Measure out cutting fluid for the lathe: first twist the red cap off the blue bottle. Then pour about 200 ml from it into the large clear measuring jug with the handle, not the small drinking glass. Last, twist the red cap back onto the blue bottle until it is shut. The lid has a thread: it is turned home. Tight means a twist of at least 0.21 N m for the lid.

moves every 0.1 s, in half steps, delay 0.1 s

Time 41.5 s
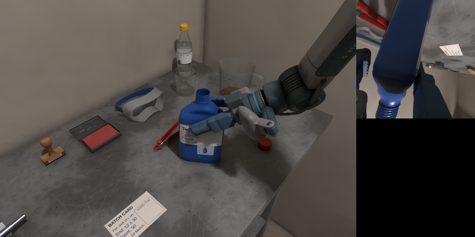C539 R502605366414550509489499401090e574488318

R514496488
R534494481
R563490480
R585486484
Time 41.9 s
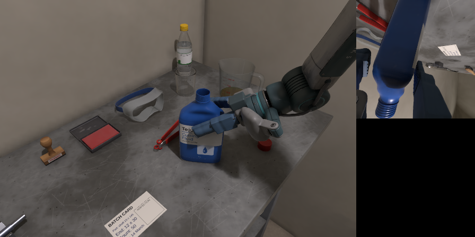C539 R507604363414550509489499401090e577486317

R600484487502498494500
R605486494504496485500
R599496504508488463500
R591506516511482446500
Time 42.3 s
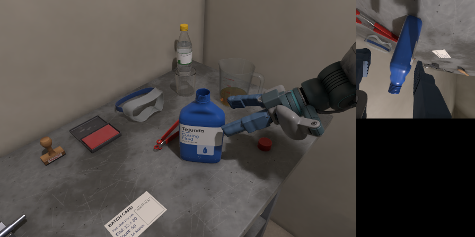C539 R527602362417556509490501401090e589480315

R582510527512478434500
R576512532512478434500
R569512534510478437500
R566514532507478440500
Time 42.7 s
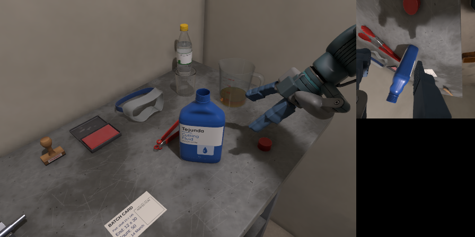C539 R543605367446584504507510401090e588474309

R561522528505478444500
R558532526504478445500
R548550519501478446500
R536562515500480450500
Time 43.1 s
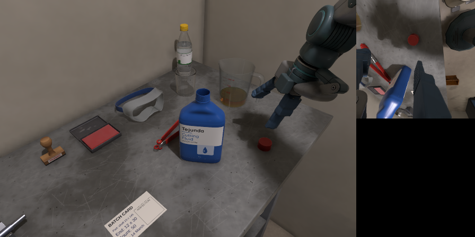C539 R556610373480598501526506403090e583478312

R520558507501486468500
R508542503501494486500
R502522497
R500510497
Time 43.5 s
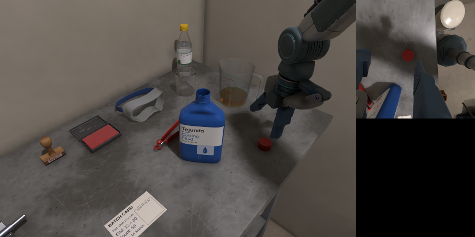C539 R559621375499600499534499406090e579484316

R498504499
hold
hold
hold
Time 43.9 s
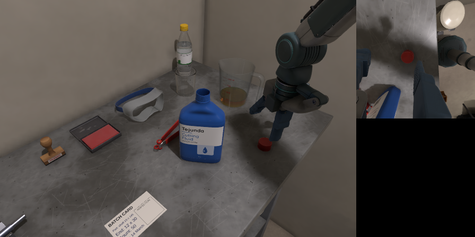C539 R559622375499600499534500406090e578485317

R502510497501500498473
R501526498
R502544501
R502550504
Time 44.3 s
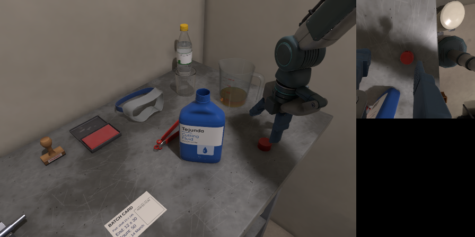C539 R559626375500600500534500406082e577488319

R500544503
R499530502502500501500
R499522502
R500520500
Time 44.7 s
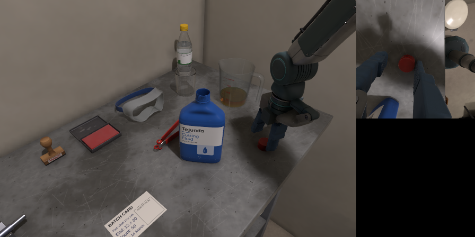C539 R559635376500600500534500406063e576494323

hold
R498502499
hold
hold
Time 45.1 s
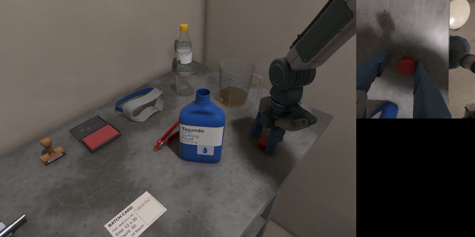C539 R559637377499600500534500406063e576495324

hold
hold
R501498498
hold
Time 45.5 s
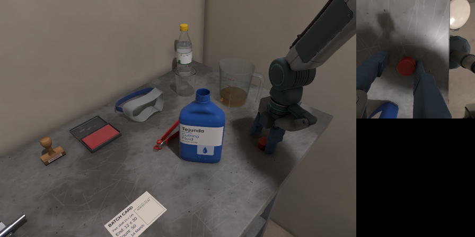C539 R559637377499600500534500406063e576495324

hold
R501498498500500500460
R501498498500500500460
R500498497500500500460
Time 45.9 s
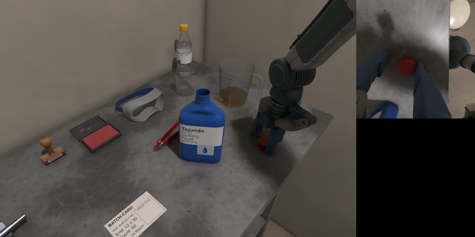C539 R559637377499600500534500406063e576496324

R500498497500500500460
R500498497500500500460
hold
hold
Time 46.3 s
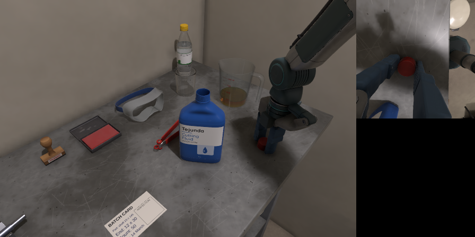C539 R559637377499600500534500406038e576496324

hold
R500480497
R498460496
R497430498502496501500
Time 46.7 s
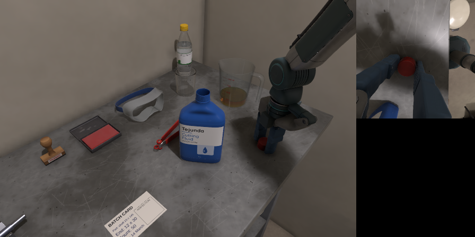C539 R559635377499600500534500406038e577493322

R496412495500490500500
R495394496500476500500
R495390496500462500500
R494386498500448500500
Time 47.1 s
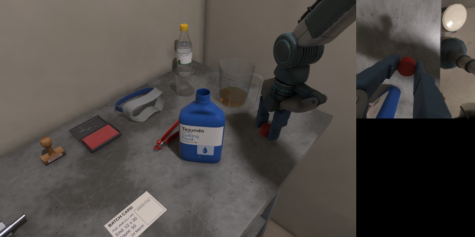C539 R558617377499600501544501410038e579481313

R494386495498438499500
R492386494498434499500
R489388494500432500500
R474392491500432500500
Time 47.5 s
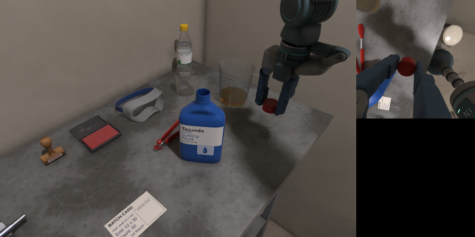C539 R557595376500600500578500437038e581471303

R455402486500432500500
R431422478500434500500
R414444475499434502500
R400472470499434502500
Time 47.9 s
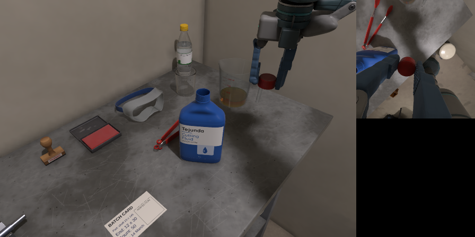C539 R547577373500600500598500480038e578466296

R396492469499436502500
R398504469500448500500
R407504470502464501500
R431502476500480503500
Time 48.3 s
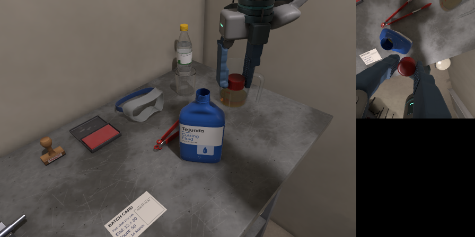C539 R526575368501600500598499520038e569469295

R455500484500492503500
R477500490
R488500496
hold
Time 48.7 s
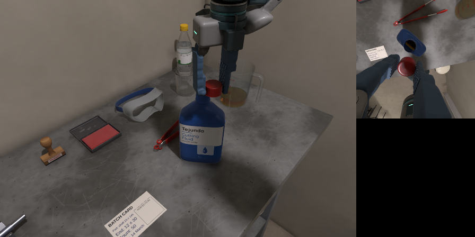C539 R517576365500600500596500526038e565470294

R500498497
hold
R500496497500498500500
hold
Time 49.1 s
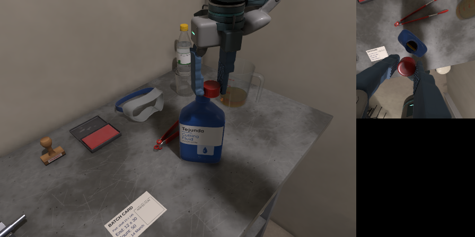C539 R517576365499600500596501526038e565470294

hold
R502498497
R499498504
R494500521
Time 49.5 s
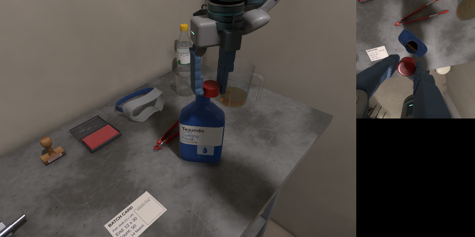C539 R517576365500600500596500527038e565470295

R489502534
R486506542
R487512538
R493524522
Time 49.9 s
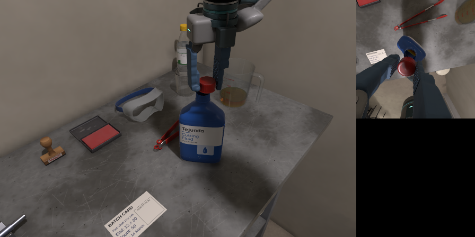C539 R514577373500600499596500527038e562476300

R498528506
R501524498
R501520496
R501526496
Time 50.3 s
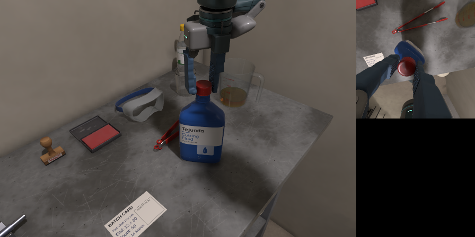C539 R514582375499600500596501527038e562478302

R501528496
R500520497
hold
hold
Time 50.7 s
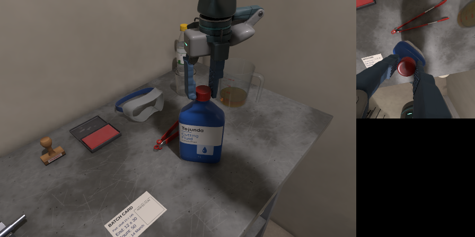C539 R513585375499600500596501527038e561479303

hold
R502502494498518499500
R504506491498536499500
R504506485500560500500
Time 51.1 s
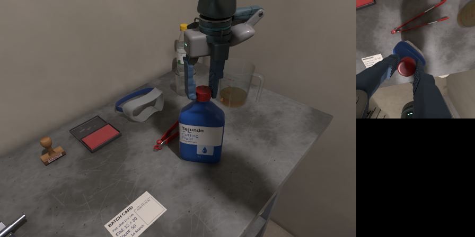C539 R513585375499600500598501520038e561479303

R503508482498576499500
R502508481498592499500
R499508482498602499500
R494508481498606499500
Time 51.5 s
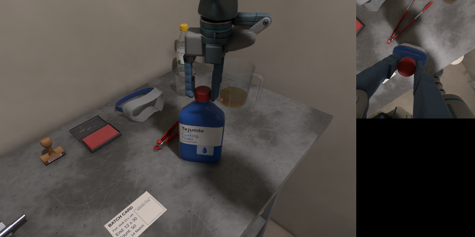C539 R514585372499600501594501466038e561477301

R493508482498606499500
R489508484498606499500
R488508486497606500500
R486508489497608500500
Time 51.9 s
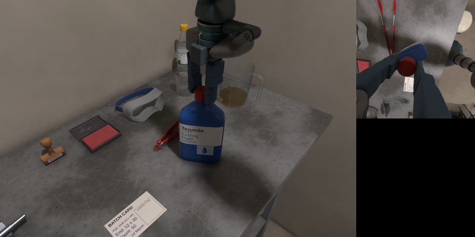C539 R511585369500600501547501412038e560477300

R485508494497608500500
R485508496500606500500
R486508499500606500500
R486508502499606502500
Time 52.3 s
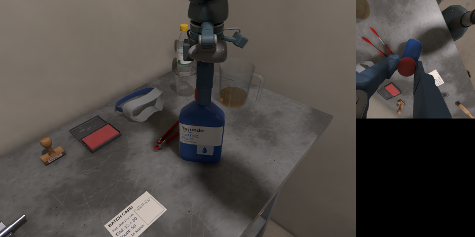C539 R508586368500600501475501403038e558478300

R487508508499608502500
R488508509499606502500
R492508511499606502500
R493512512499606502500
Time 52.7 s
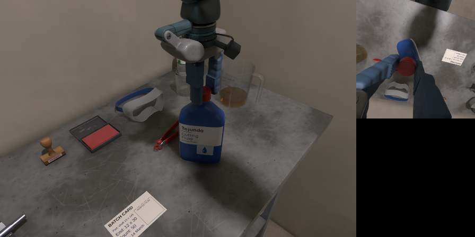C539 R505586370500600500416500445038e556481301

R498516513500608500500
R502520514500608500500
R505524514499606502500
R509528514499606502500
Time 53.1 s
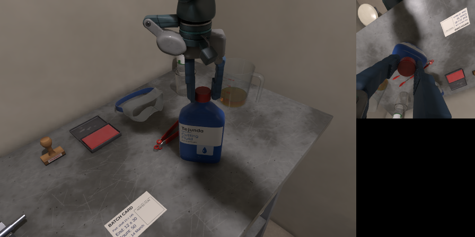C539 R504586373500600500401500516038e555483304

R512530511500604500500
R513530510500596500500
R515530506500586500500
R515530504500574500500
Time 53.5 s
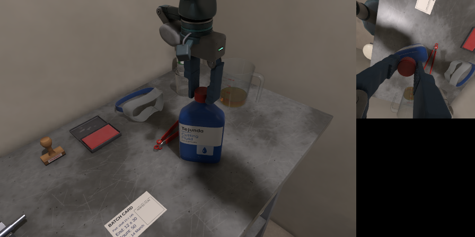C539 R505586376500600500434500575038e556485305

R514530501500564500500
R513530500500554500500
R513530500500546500500
R511530498500536500500
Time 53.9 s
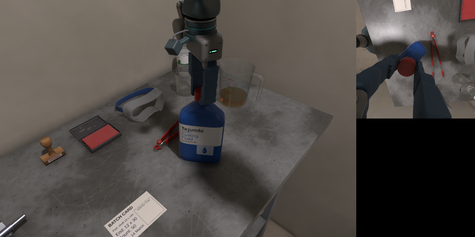C539 R507586377500600500470500595038e557485306

R510530497500526500500
R508528496502516501500
R506528495503510500500
hold
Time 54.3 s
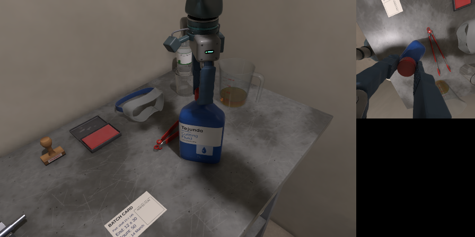C539 R508586378499600500484500599038e557485306

hold
R504518495500502500532
R504510498
R504502498
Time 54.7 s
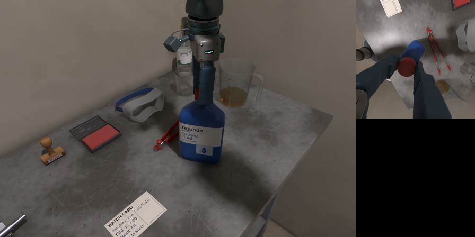C539 R508587378499600499484501599045e557485306

R503482500503502500500
R501482498
R500490500
R499496502
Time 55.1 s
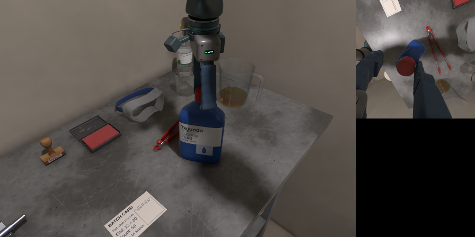C539 R508586378500600500485500599070e557484306

hold
hold
hold
R500480500
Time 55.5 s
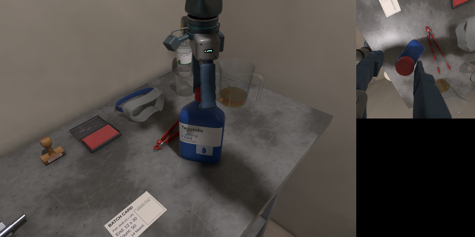C539 R508586379500600500485500599070e557484306

R500458503
R502426501
R506406492
R515394476
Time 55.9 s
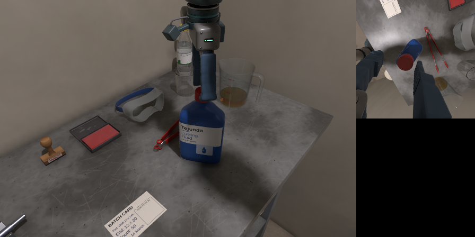C539 R508576379500600500485500599070e559480303

R527400458
R538410443
R540420440
R536438449
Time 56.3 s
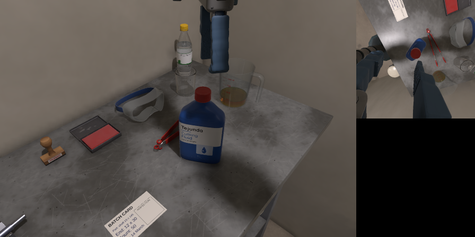C539 R514557371499600501485499599070e567468292

R525458464
R512480481
hold
hold
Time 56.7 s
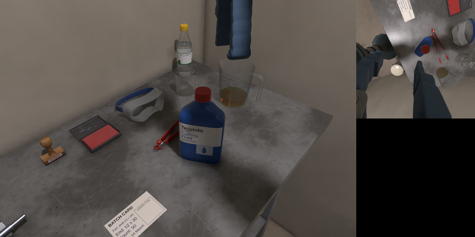C539 R518550365499600500485500599070e570464288

hold
hold
hold
hold
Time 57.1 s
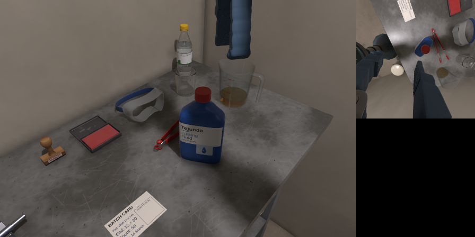C539 R518550365500600500485500599070e570464288

hold
hold
hold
hold
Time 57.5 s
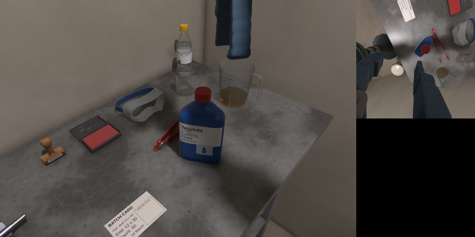C539 R518550365500600500485500599070e570464288

hold
hold
hold
hold
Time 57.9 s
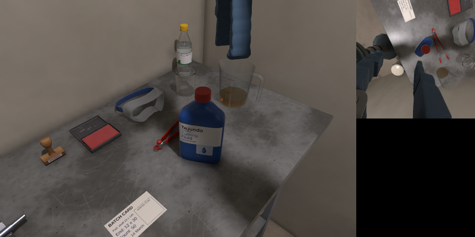C539 R518550365500600500485500599070e570464288

hold
hold
hold
hold
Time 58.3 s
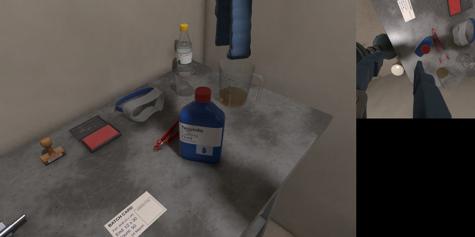C539 R518550365500600500485500599070e570464288

done
